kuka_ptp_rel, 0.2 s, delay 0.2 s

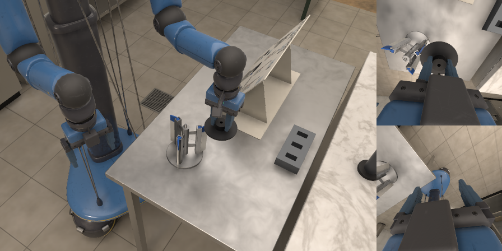R joints -7 1 114 0 -115 7, 427 -175 201, 0 0 -100, 0 -100 0, 94. L joints -5 16 94 0 -108 120, 526 180 192, 1 1 -100, 90 43 1, 34. Torso joints 843. Base. Camera 987 -283 934, -52 39 -76, 57 82 3

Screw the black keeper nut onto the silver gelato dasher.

R: PTP_REL {A1 0.03, A2 0.03, A3 -0.07, A4 0.01, A5 0.02, A6 -0.02}
L: PTP_REL {A1 -3.41, A2 -2.79, A3 2.82, A4 -0.13, A5 -0.48, A6 15.14}
L: GRIP(24.3)
